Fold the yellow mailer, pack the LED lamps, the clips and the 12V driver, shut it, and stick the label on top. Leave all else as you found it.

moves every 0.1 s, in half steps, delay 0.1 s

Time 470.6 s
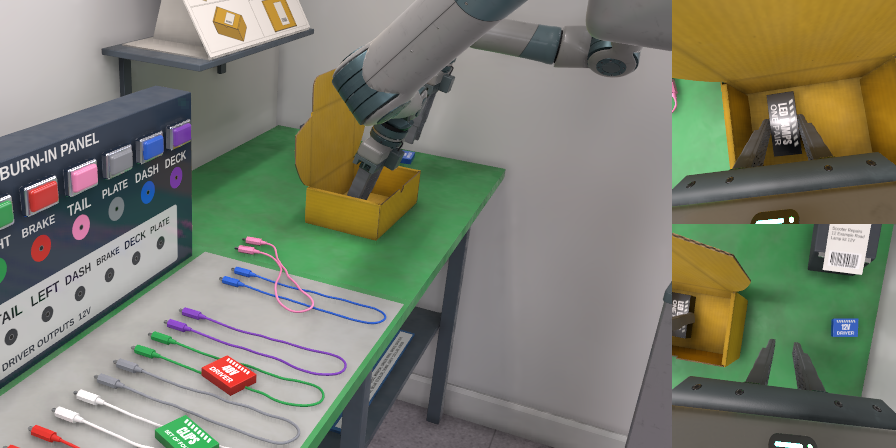C524 R554635672479598504540505591032e649569644 L520656612470594514543500590049e520568523

R500498498500500500540 L500472498500500500521
R500498498500500500540 L500440496
R500496496500500500540 L500404498
R500496496500500500523 L499388488500498498500e455466493
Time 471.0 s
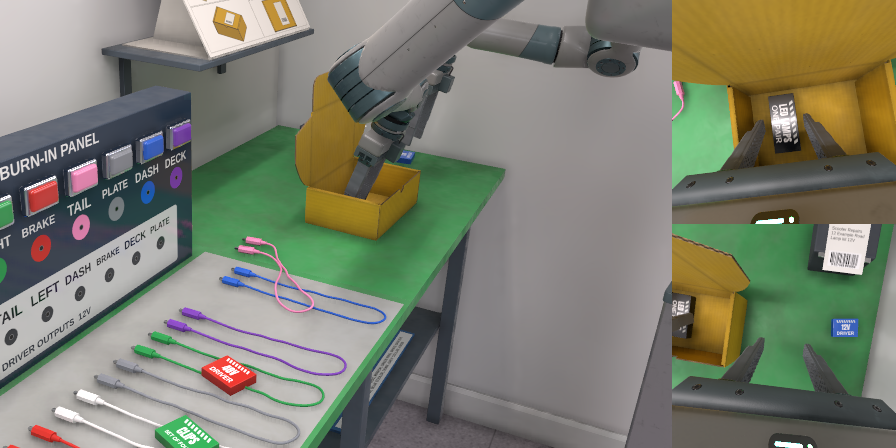C524 R554635672479598503540506591080e649569644 L520650612470594514543500590070e519567523

L493398457498492496500e447472472
L483420418497488492500e438482441
L473456378495482487500e440500407
L470482356494478483500e442510385
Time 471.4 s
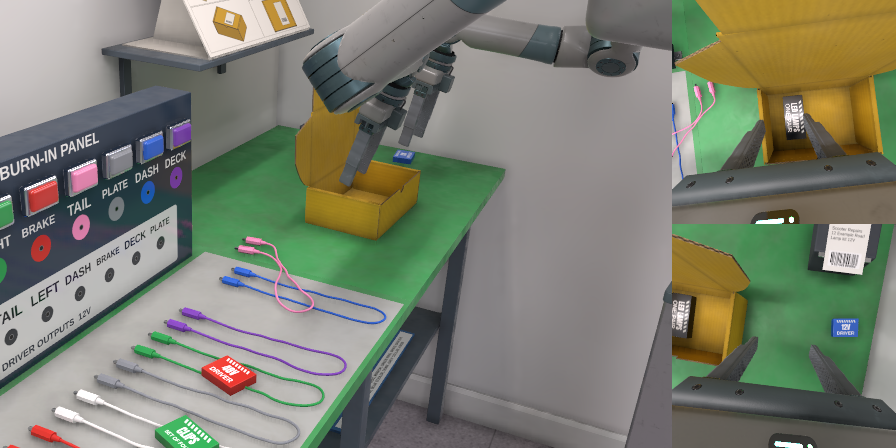C524 R554635672479598503540506591093e649569644 L518634603473595512539500592070e509563517

L469498344494476483500e452514374
L467502341494476485500e458510369
L463504343495474489500e465506365
L459508344495472491500e471502364
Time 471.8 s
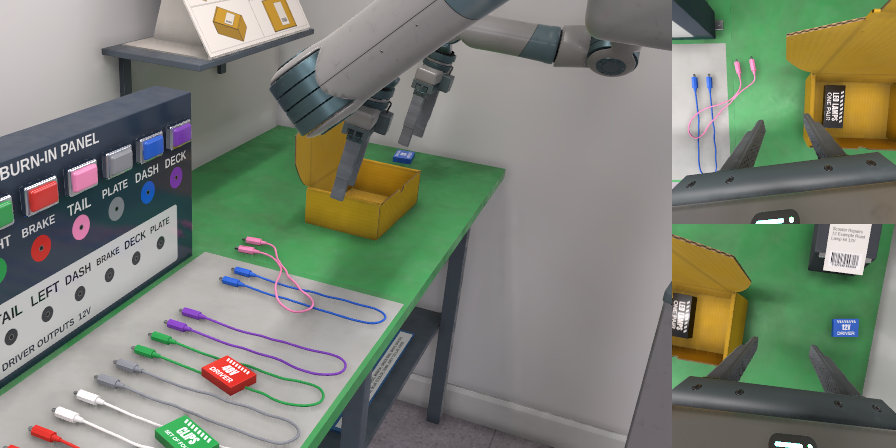C524 R553635672479598503540506591093e649569644 L512633573481598505523499597070e498565489

L455512348496470496500e477498363
L450510350498468498500e483490363
L450512350498468500500e489484362
L450510350500468500500e495476363
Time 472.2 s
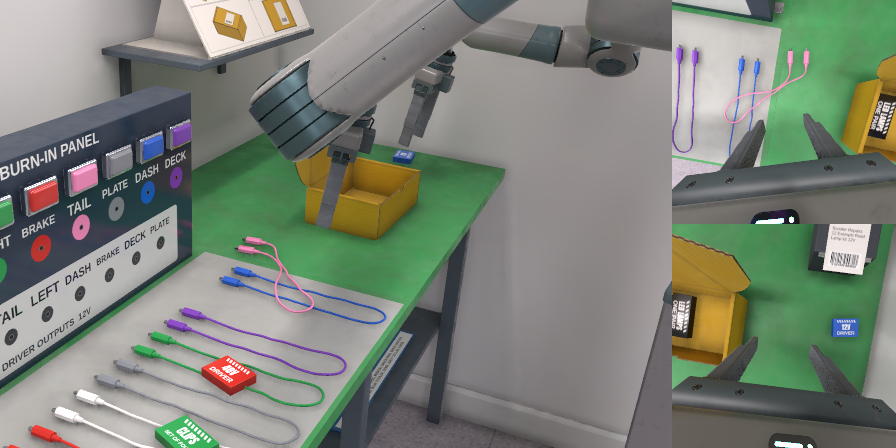C524 R554635672479598503540506591093e649569644 L504634550483598502506500600070e496564470

L452510350500470500500e499468363
R502500502 L452510352500470500500e503462365
R502504522502498498500 L452510352498468500500e506454370
R503508547504498496500 L452510352498468500500e512448377
